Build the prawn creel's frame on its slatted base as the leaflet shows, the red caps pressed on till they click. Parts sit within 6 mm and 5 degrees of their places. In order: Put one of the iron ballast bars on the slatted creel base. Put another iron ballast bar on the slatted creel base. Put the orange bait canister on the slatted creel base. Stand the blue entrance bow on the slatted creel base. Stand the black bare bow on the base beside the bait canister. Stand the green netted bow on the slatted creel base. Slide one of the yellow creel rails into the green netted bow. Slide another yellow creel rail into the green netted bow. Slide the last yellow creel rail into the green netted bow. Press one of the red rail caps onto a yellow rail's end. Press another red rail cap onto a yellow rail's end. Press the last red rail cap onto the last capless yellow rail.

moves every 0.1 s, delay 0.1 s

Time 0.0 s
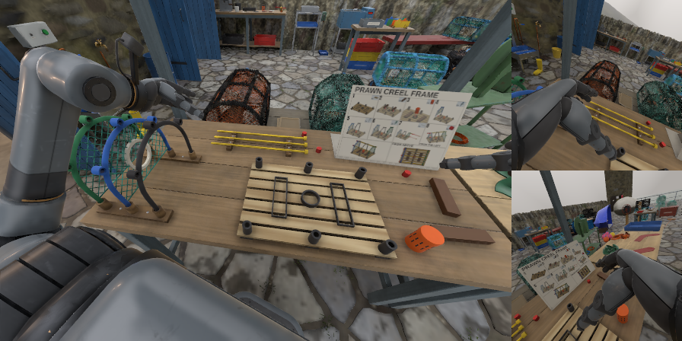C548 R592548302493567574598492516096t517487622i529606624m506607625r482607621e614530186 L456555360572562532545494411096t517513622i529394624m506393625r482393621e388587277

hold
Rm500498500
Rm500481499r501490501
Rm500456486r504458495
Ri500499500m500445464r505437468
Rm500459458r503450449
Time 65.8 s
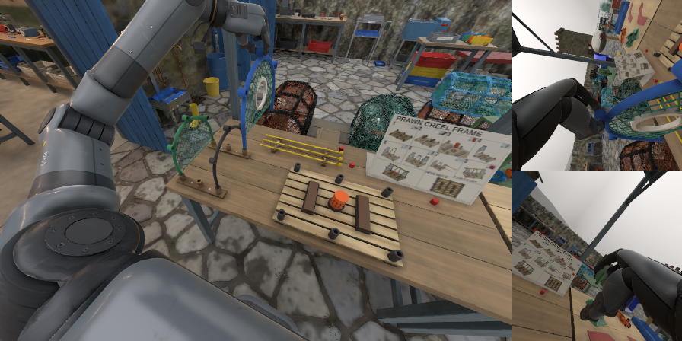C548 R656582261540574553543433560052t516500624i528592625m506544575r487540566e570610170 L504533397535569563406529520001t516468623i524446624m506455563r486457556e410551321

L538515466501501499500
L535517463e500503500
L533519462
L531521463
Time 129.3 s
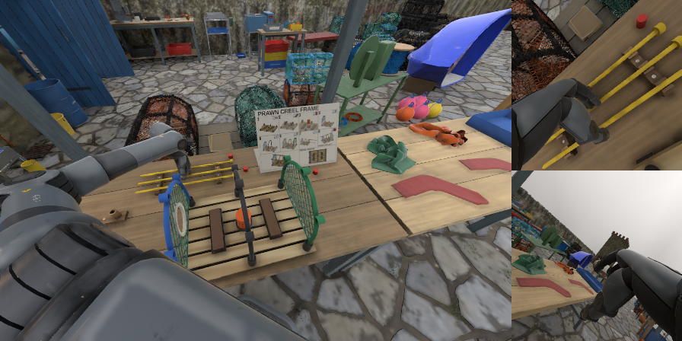C548 R656581261540574553543433560052t516500624i528592625m506544575r487540566e571609170 L417648380511587451520450416051t516485624i526422625m506415626r485421621e391572298

Lm500503499
Lm500504499
Lm500504499
hold
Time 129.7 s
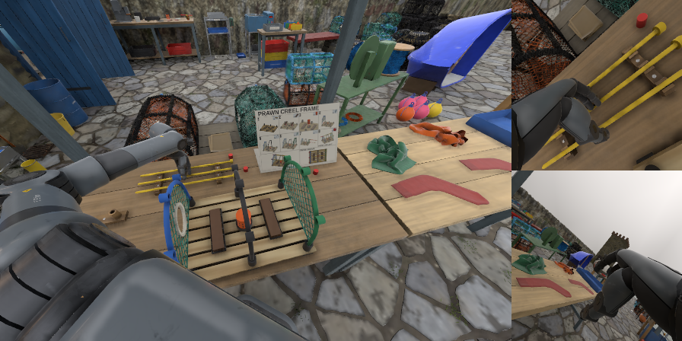C548 R656581261540574553543433560052t516500624i528592625m506544575r487540566e571609170 L417648380511586451520450416049t516485624i526422625m506419625r485421621e391572298

hold
Lm500501500
L501500499t501497500i500504500m500504500r500504500
L502501495t501495500i500505500m500505500r500505500
L502503491t500495500i499506500m500505500r500505500
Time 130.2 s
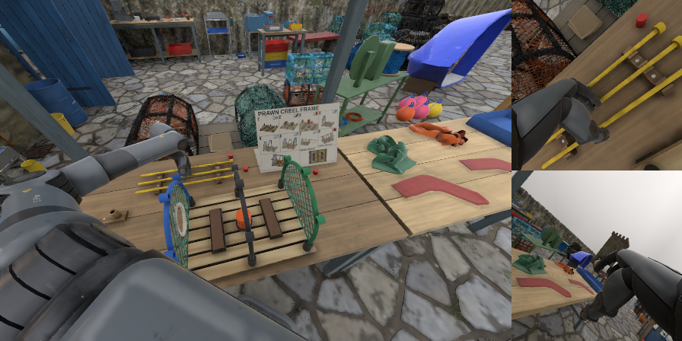C548 R656581261540574553543433560052t516500624i528592625m506544575r487540566e571609170 L417649379511586451520450416042t517483624i526425625m506424625r485424621e390572297

L501508490t500495500i499506500m500505500r500505500
L502512491t500495500i499506500m500506500r500505500
L502515492t500495500i499506500m500506500r500505500
L501515496t500495500i499506500m500505500r500505500
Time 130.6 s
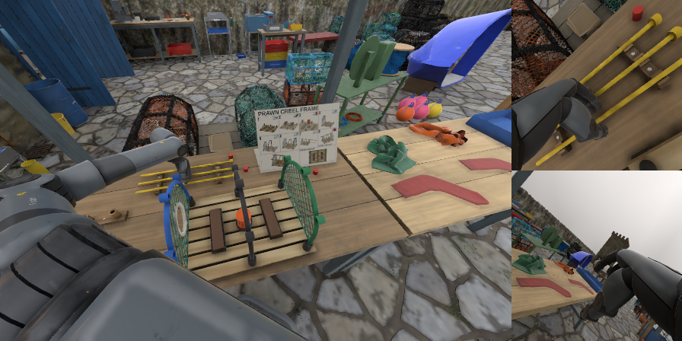C548 R656581261540574553543433560052t516500624i528592625m506544575r487540566e571609170 L418652376511587451520450416030t517478624i525431625m506431625r485430621e389572295

L500514499t500494499i499506499m500504500r500504500
L499513500t500494500i499506500m500503501r500504500
Lt500495500i500505500m500502502r500504500
L499509499498500499500t500496500i500505500m500501502r500504500
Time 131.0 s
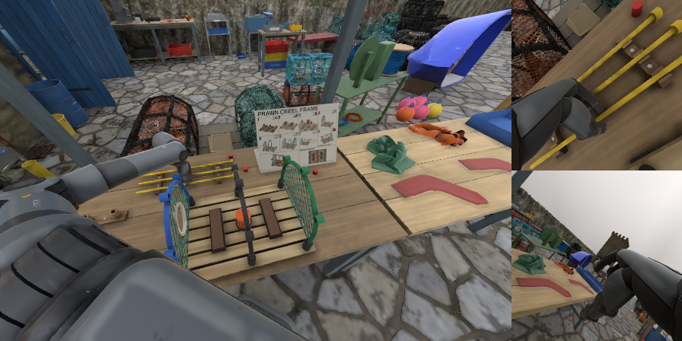C548 R656581261540574554543433560052t516500624i528592625m506544575r487540566e570610171 L418655376511588453520452415013t517471624i525439625m506444623r486436620e389574296

L499508499t500495500i499506500m500496502r500504500
Lt500494500i499505500m500495501r500504501
Lt500494500i499506500r500504501
Lt500494500i500502500r500505500
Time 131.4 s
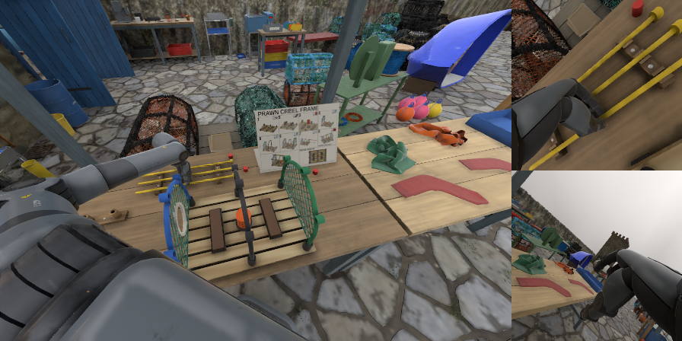C548 R656581261540574554543433560052t516500624i528592625m506544575r487540566e570610171 L418655376511588453520452415004t517466624i524444625m506446623r486441621e390575295

Lt500495498i500505498m500499501r501508500
Lt501494497i500505497
Lm500500501
Lt501493498
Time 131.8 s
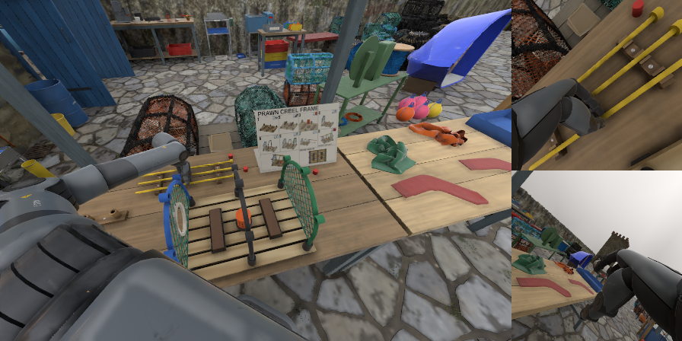C548 R656581261540574554543433560052t516500624i528592625m506544575r487540566e570610170 L418655376511588453520452415001t517465623i524446624m506447623r487449622e390575295

Li500503499r500502499
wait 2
Rt500499500i500503501m500500507r500500502
Rt500494500i501508500m500504525r501498517
Rt500490499i501511499m500529543r499518544
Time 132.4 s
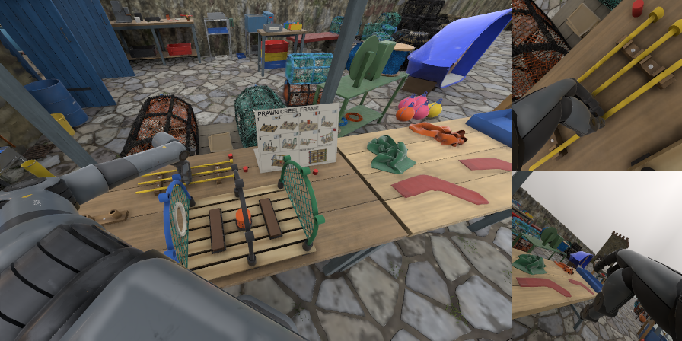C548 R656581261540574554543433560053t516499624i528595626m506543580r487540568e570610170 L418655376511587453520451415001t517464623i524447624m506447623r487449621e390575295

Rt501490498i501510498m500552539r497550551
Rt501493498m500552522r495564533
Rm500535505r496544510
Rm500517500r498523499
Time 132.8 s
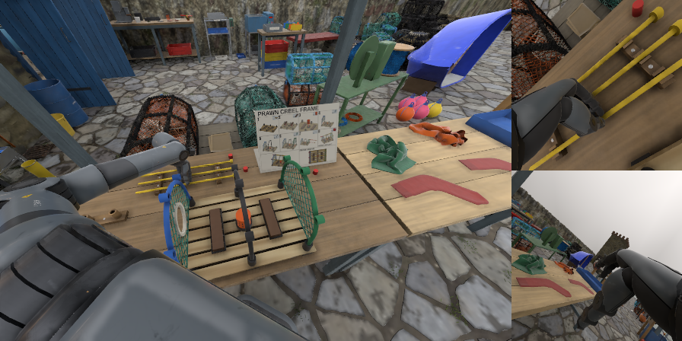C548 R656581261540574554543433560096t517487622i529606624m506600625r483597622e570610170 L418655376511587453520451415001t517464623i524447624m506447623r487449621e390575295

Rr499510499
hold
Rr500502499
hold
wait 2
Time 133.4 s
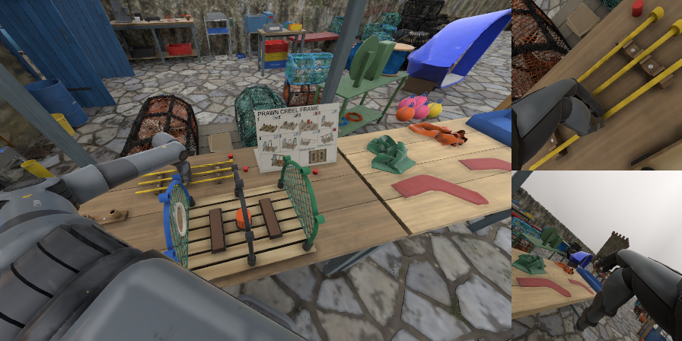C548 R656581261540574554543433560096t517487622i529606624m506607625r482607621e570610170 L418655376511587453520451415001t517464623i524447624m506447623r487449621e390575295

hold
Lm500499499
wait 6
Li500502500
hold
hold
hold
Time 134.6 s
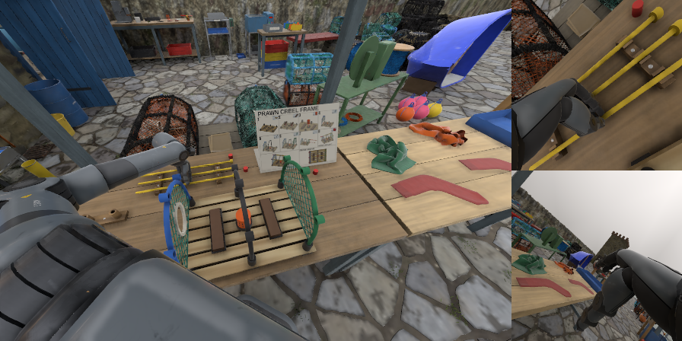C548 R656581261540574554543433560096t517487622i529606624m506607625r482607621e570610171 L418655376511588453520452415001t517464623i524446625m506447623r487449621e390575295

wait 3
Le503512497
Le504518495
Rt500511502i500496501m500496500r500495500 L499504498e503514494
Rt500516502i499490501m500490500r501489500 L499498498e501505497
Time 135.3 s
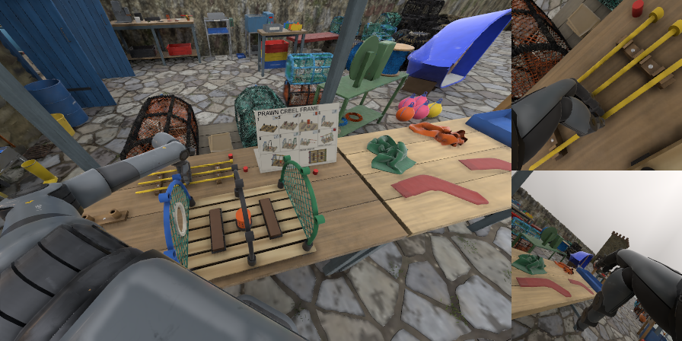C548 R656581261540574554543433560096t517487622i529606624m506607625r482607621e570609171 L418655376511588453520452415001t517464623i524446625m506447623r487449621e390578294

Rt500516501i499489501m500488500r501488500 L499486498
Rt500512500i499488500m500488500r501488500 L500468497t501496499i500504498m500503499r500503499
Rt500511500i499489500m500488500r501488500 L501454497t500497499i500504498m500500501r500499500
Ri499489500m500488500r501488500 L501448497t500496499i500504498r500499500
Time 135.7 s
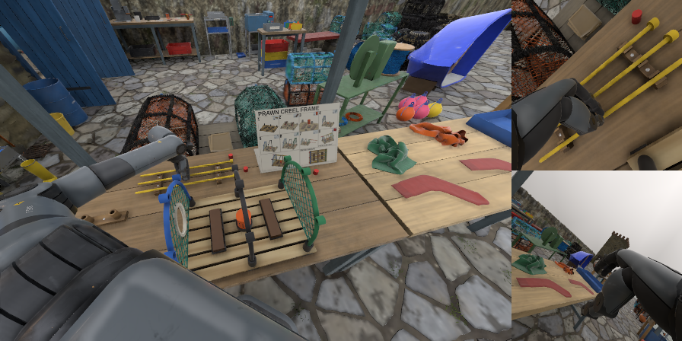C548 R656581261540574553543433560065t517508624i527589625m506590625r484590621e571610170 L418643375512587452520450415000t517459622i524448624m506447622r487451621e388573292

Rt500507500i499490500m500488500r501489500 L500453498t499500501i500501500m500499502r500498500
Rt500507500i500499500m500501500r500497500 L500475500t500499501m500502501
Rt499500500i500499500m500499500r500499500 L500493501
Rt500499500i500498500m500498500r500498500 Lt501495499i500504499m500501500
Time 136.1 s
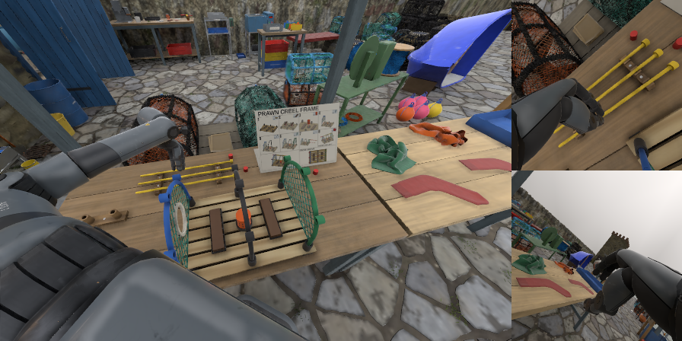C548 R656581261540574553543433560051t517516624i527582625m506583625r484581621e571609170 L418631374512587451520450416000t517460623i524447625m506447624r487449621e386567291

Rt500505499i500494499m500494499 L500500500t502487495i499509497m500503498 B500500500
Rt500501500i500497500m500496500
Rt500506500i500497500 Lt501497499i500503499m500501500
Rt500498500i500501500 Lt501499500m500500501
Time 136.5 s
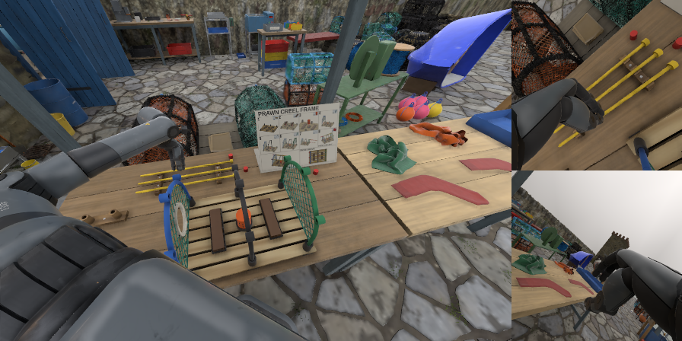C548 R656581261540574553543433560045t517517624i526578625m506578624r485579621e571610170 L418631374512587451519450416000t517457623i524448625m506449624r487449621e386567292

hold
Ri500501500 Lt500498499
Lm500500499
hold
L500500501i500502500r500499500
L499501505501500500500t500506501i501494501m500493501r499492501
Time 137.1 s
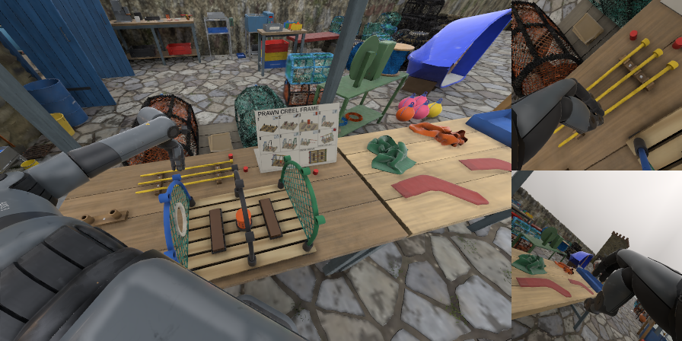C548 R656581261540574553543433560046t517515623i526578625m506578625r485579621e571610170 L418631374512586451519450416000t516459623i524448625m506448624r487449621e386567292

L497503512503500501500t500518501i502482501m500481501r499484501
L494506523507500502500t501525501i502479501m500478501r498475500
L492508532509500502500i502480499m500482500
L490509539509500502500m500490500
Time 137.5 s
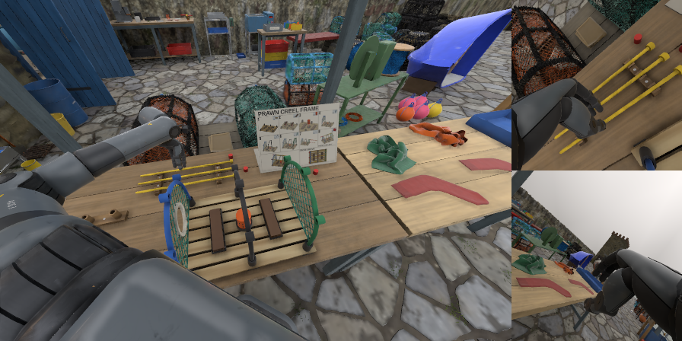C548 R656581261540574553543433560046t517515623i526578625m506578625r485579621e571610170 L417632380510589456520454413025t517474624i525433626m506432625r486433622e388569294

L490510544509500502500
L491513544508500502500
L492516537506500502500
L496522519
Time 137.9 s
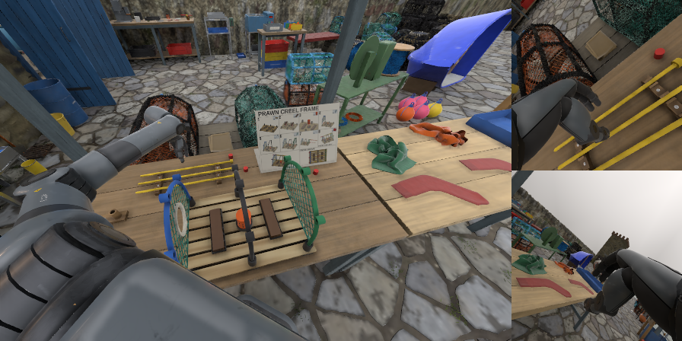C548 R656581261540574553543433560046t517515623i526578625m506578625r485579621e571609170 L412637399508594467521466408046t517485624i526422625m506422625r485422621e396576303

L499526502502500501500
L500522494
L500515494
hold
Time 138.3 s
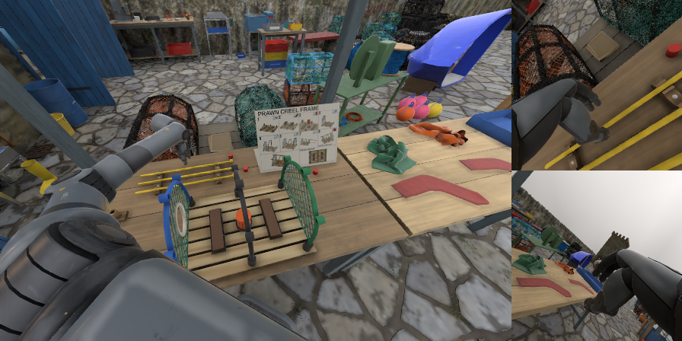C548 R656581261540574553543433560046t517515623i526578625m506578625r485579621e571610170 L411647402507595469522469408047t517485624i526421625m506422625r485422621e400581305

L501502500
hold
hold
hold
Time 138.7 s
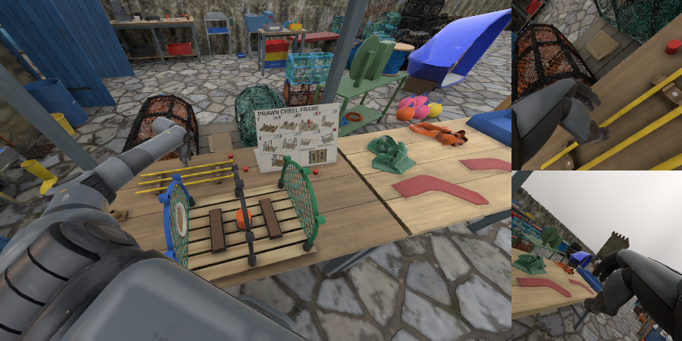C548 R656581261540574553543433560046t517515623i526578625m506578625r485579621e571610170 L412648402507595470522469407047t517485624i526421625m506422625r485422621e400581305

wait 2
L500504498t500494500i500503500m500504500r500503500
L500509497t500493500i499509500m500506500r500505500
L501514495t500493500i500505500
L501516494t500495500i500505500m500506500r500505500
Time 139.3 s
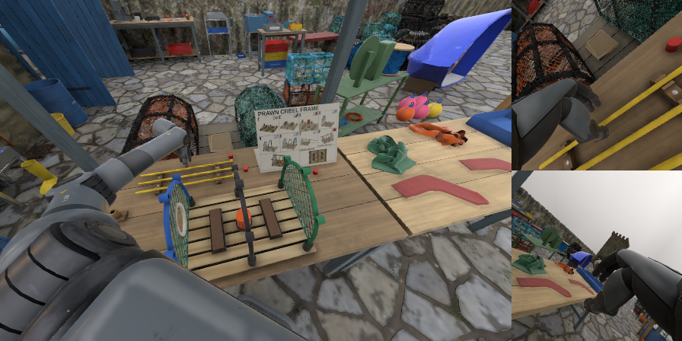C548 R656581261540574553543433560046t517515623i526578625m506578625r485579621e570610170 L411650401507595470522469407039t517480624i526425625m506425625r485424621e400582304

L501515495t500497499m500501499r500505500
L500511496t500491498i500506499m500503499
L500506498t500499500i500501500m500501500
Lt500494499i500503499m500503500r500501500
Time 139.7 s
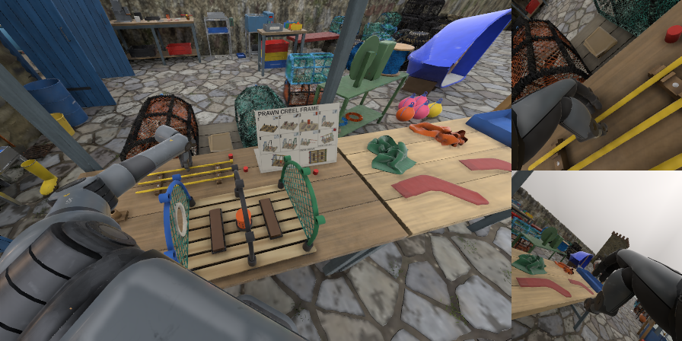C548 R656581261540574553543433560046t517515623i526578625m506578625r485579621e571610170 L412656399507595470522469407027t517474623i526431625m506429624r485430621e401584303

Lt500503501i500500501m500501501
hold
Lt500501500i500501500m500502500r500503500
Lt500496500i499506500m500506500r500505500
Lr500505500
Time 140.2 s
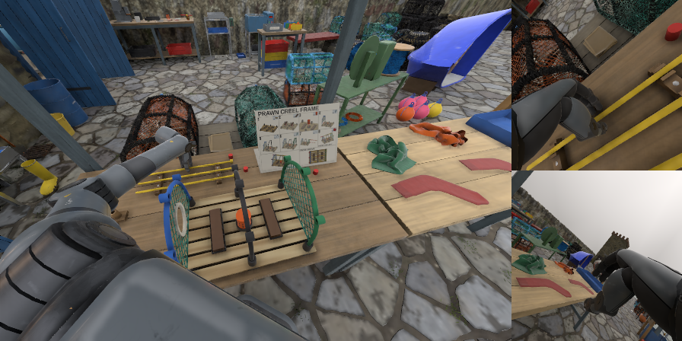C548 R656581261540574553543433560046t517515623i526578625m506578625r485579621e571610170 L412657399507595470522469407024t517473623i525433625m506433625r486433621e401585303

Lt500496500i500505500m500506500r500505500
Lt500496500i499506499m500506499r500505500
Lt500496500i499506500m500506500r500505500
Lt500496500i500505500m500505500r500505500
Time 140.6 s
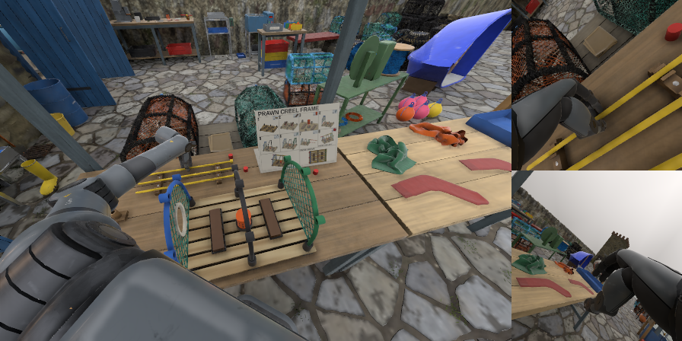C548 R656581261540574553543433560046t517515623i526578625m506578625r485579621e571610170 L412657399507595470522469407013t517469623i525439625m506440625r486438621e401585303

Lt500496500i500505500m500505500r500505500
Lt500497499i500502499m500501499r501507500
Lt501490496i500506497m500502498
Lt502482493i499509496m500504497r500503499
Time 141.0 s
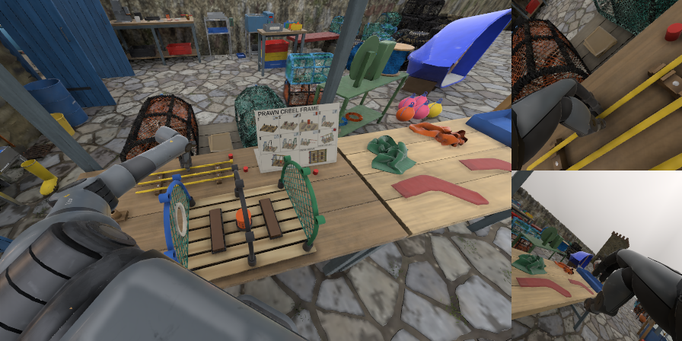C548 R656581261540574553543433560046t517515623i526578625m506578625r485579621e571610170 L412657399507595470522469407007t517467624i524444625m506444625r487445622e401585303

Lt502480493i499510496m500505498r500504498
hold
hold
hold
hold
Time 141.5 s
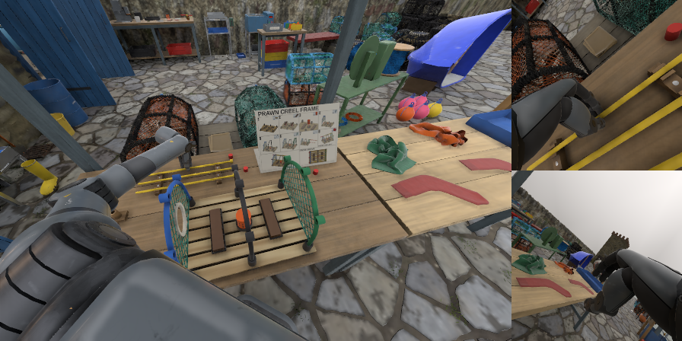C548 R656581261540574553543433560046t517515623i526578625m506578625r485579621e571610170 L412657399507595470521469407005t517466623i524445624m506444624r487445621e401585303

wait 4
L500493500
L500484500
L500470499
L500457498500499499500
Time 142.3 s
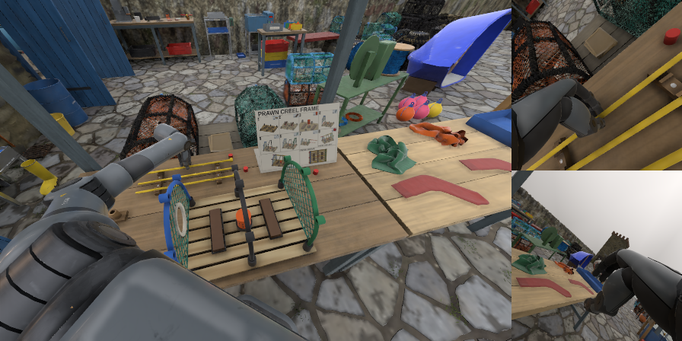C548 R656581261540574553543433560046t517515623i526578625m506578625r485579621e571609170 L412652399507595470522469407005t517465623i524444624m506444624r487446621e400583302

L500450497e485475496
L501447496500500500500
L501446496
L501445497
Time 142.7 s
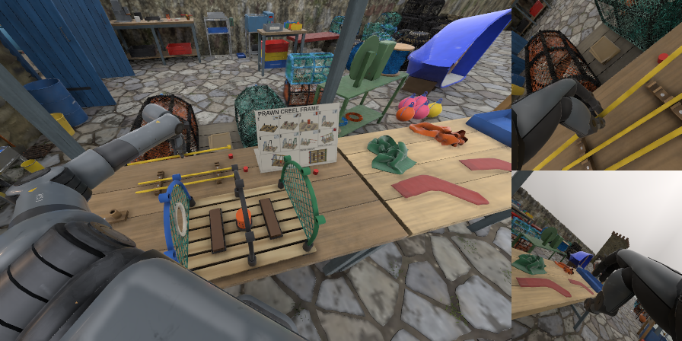C548 R656581261540574553543433560046t517515623i526578625m506578625r485579621e571610170 L412630398507595470522470407005t517465623i524444624m506444624r487446621e393573301

L500445497
L501446497
L503447496
R500500501 L507447496501501500500
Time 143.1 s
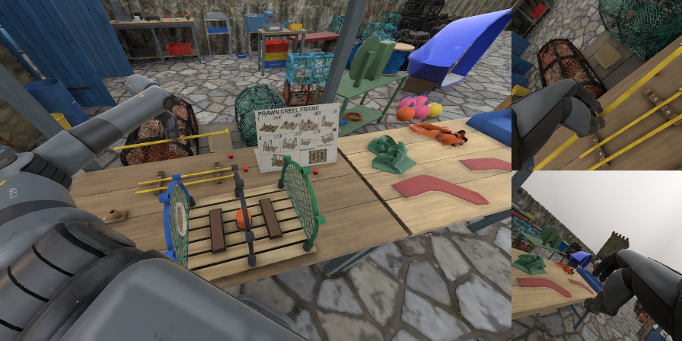C548 R656581261540574553543433560046t517515623i526578625m506578625r485579621e571609170 L413604396507595470522470407005t517465623i524444624m506444624r487447621e390561300

R501499506 L514448495502502500500
R502499514 L520451493502503499500e499479500
R503499527501499499500 L529457492503504499500e500482502
R503498539502499498500 L538463492505505499500e501489502
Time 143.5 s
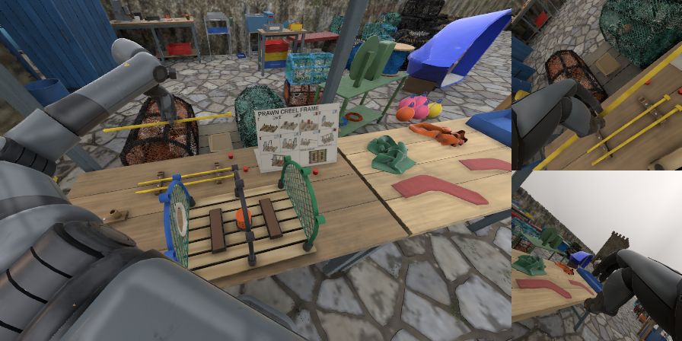C548 R657581268541574554543432560046t517515623i526578625m506578625r485579621e574611175 L422582393506596474517474405005t517465623i524444624m506444624r487447621e390553301

R500497547502499498500 L544473491506506499500e502495503
R495497550502499498500 L548480491507507499500e503500505
R489497550503499498500 L551487490507507499500
R483496548504498497500 L552492490508507499500
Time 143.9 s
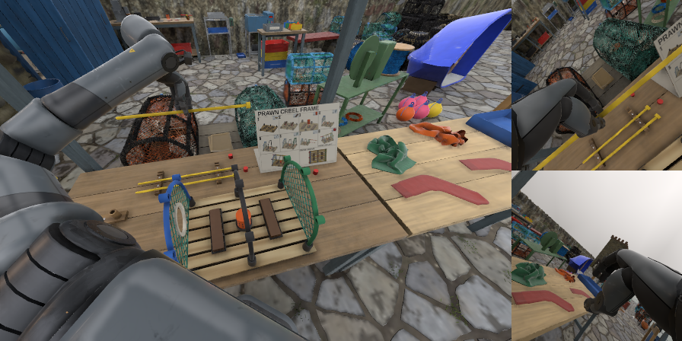C548 R656580286542571557540430559046t517515623i526578625m506578625r485579621e580615187 L439573390505598483509482402005t517465623i524444624m506444624r487447621e390552302

R477495545504498497500 L552496490508508498500
R472494542504498497500 L553498490507508498500
R466492539504497497500 L554498490507507498500
R463492535503497497500 L553498490508507498500
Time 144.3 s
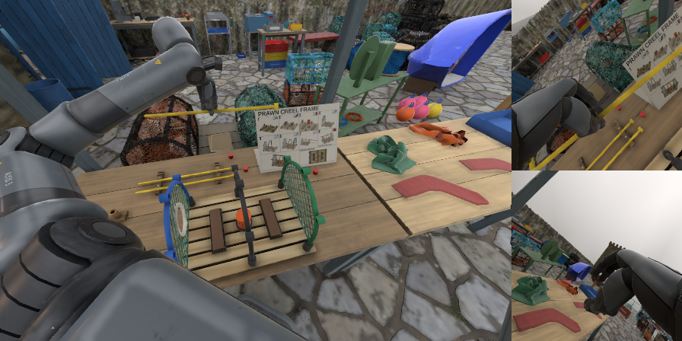C548 R645577306543566562535425556046t517515623i526578625m506578625r485579621e579620203 L463572386505600494498494400005t517465623i524444624m506444624r487447621e394555307

R461491531504497497500 L553498489508508499500
R459489527504496497500 L552498489508508499500
R456488525504496498500e488504516 L553497490508508498500
R456488522503496498500e492502511 L553497490508508498500
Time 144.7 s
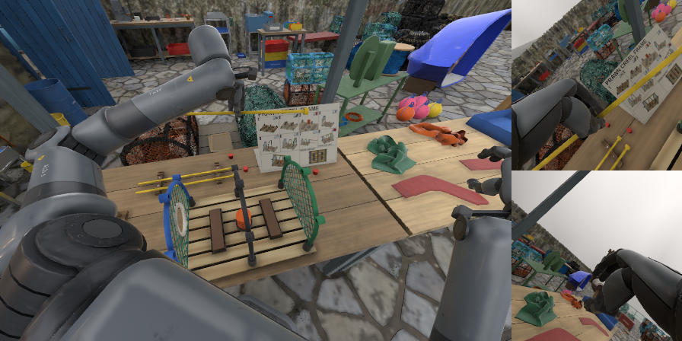C548 R627572319543560567529420553046t517515623i526578625m506578625r485579621e572623214 L486571382506600505486506401005t517465623i524444624m506444624r487447621e403559315

R455488520503496498500e497500508 L553498490508508499500
R454488519504496498500e499500507 L553498490508507499500
R454487517504496498500e502499508 L553498489508507498500
R453486516503496498500e502498510 L552498489508508498500
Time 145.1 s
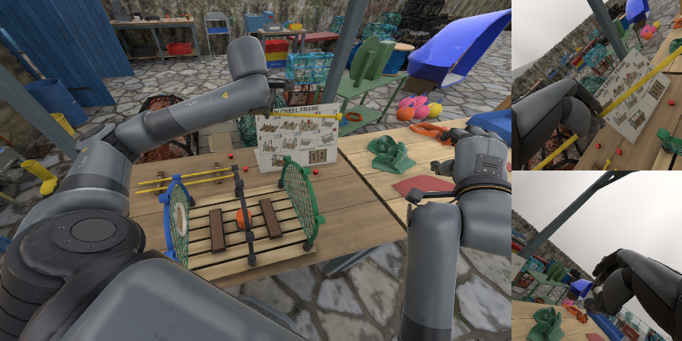C548 R607567329541555572524417550046t517515623i526578625m506578625r485579621e569623219 L510570378508598517475518405005t517465623i524444624m506444624r487447621e416563324

R452486514503496498500e502498512 L552498490508508499500
R453487514503495498500e504497514 L552498490508508499500
R457490516503495498500e501497516 L552498490508508498500
R464493519503496498500e502496517 L552498490508507498500
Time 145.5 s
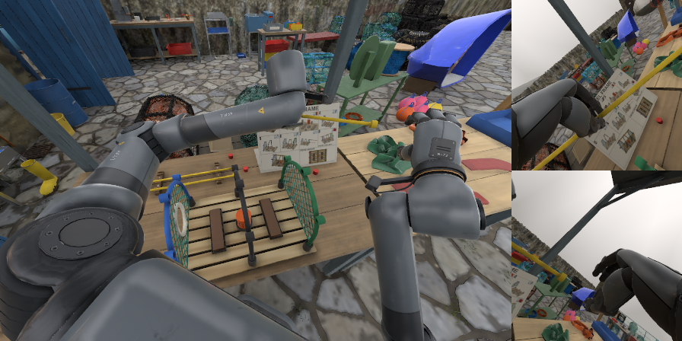C548 R586561335538551577518414548046t517515623i526578625m506578625r485579621e570622224 L533569374512595527464530411005t517465623i524444624m506444624r487447621e432565330

R485503523e509495513 L549499491507507499500
R504513526e512495508 L545499492506507499500
R511514522500499500500 L534499494505505499500
R508509514 L520499495504503499500
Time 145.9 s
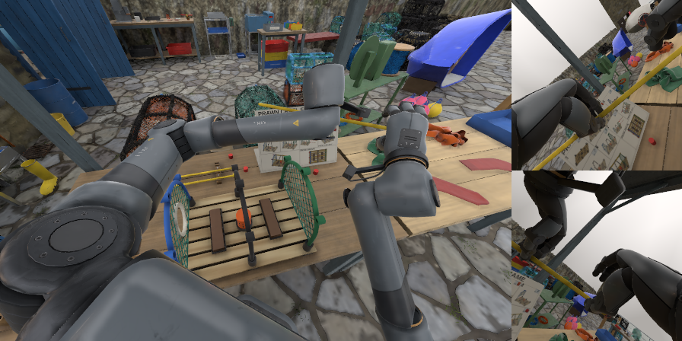C548 R581563345537549579515413547046t517515623i526578625m506578625r485579621e573620230 L554568371516592535456539419005t517465623i524444624m506444624r487447621e448565333

R502504506 L507499497
R499500501 L500499499
hold
hold
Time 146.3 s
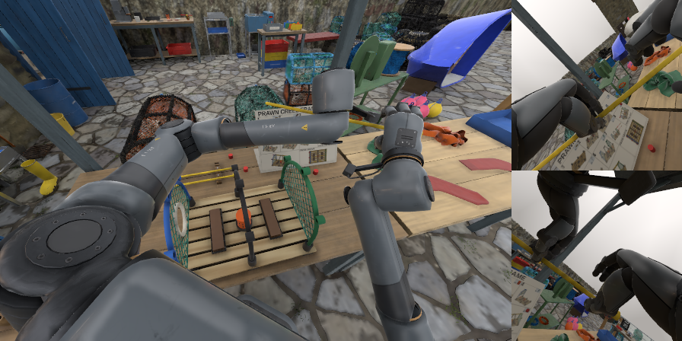C548 R582564348537549579515413546046t517515623i526578625m506578625r485579621e573620231 L558568370517591538455541421005t517465623i524444624m506444624r487447621e452566333

hold
hold
hold
L499499500
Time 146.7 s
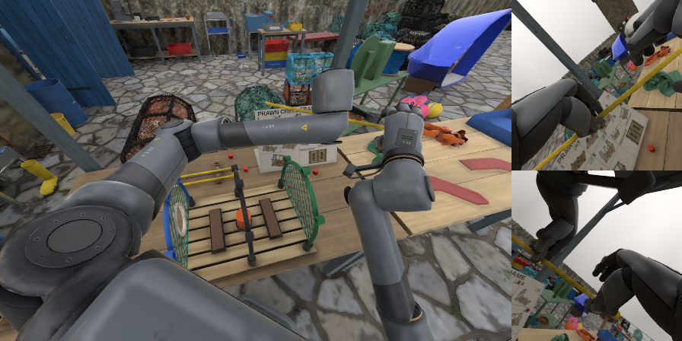C548 R582565348537549579515413546046t517515623i526578625m506578625r485579621e573620231 L557568370517591537455541421005t517465623i524444624m506444624r487447621e452566333

hold
hold
R501502504t500503500i500497500m500497500r500497500
R503505509t500505500i500495500m500495500r500495500
R505507514m500495500
